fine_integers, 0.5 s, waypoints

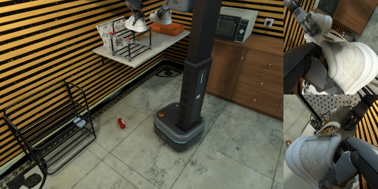R 459 -144 1140, 40 1 -92, -1 100 1, 72, tips 17 6 125, 28 95 126, 6 93 126, -17 93 121. L 456 154 1140, 40 0 -92, 0 100 0, 70, tips 17 4 124, 27 -84 125, 6 -81 125, -15 -79 121. Base. Camera -912 1161 1642, 64 -48 -60, -61 -79 -2
45866,-14432,113975,-100,27280,138,7190,1699,552,12495,2796,9526,12631,560,9257,12555,-1670,9265,12070,45615,15449,113975,-71,27310,-53,6994,1678,408,12437,2689,-8351,12487,560,-8120,12508,-1544,-7874,12072,0,0,0

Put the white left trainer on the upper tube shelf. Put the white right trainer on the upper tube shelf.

45744,-14590,114175,-110,27277,83,5687,1861,3736,12172,3096,9020,12732,360,7454,12448,-1663,9285,12069,45501,15385,114133,-133,27265,-18,5581,1784,-3347,12528,2492,-5934,12080,560,-6927,12268,-1552,-7463,12064,-190,-21,2042
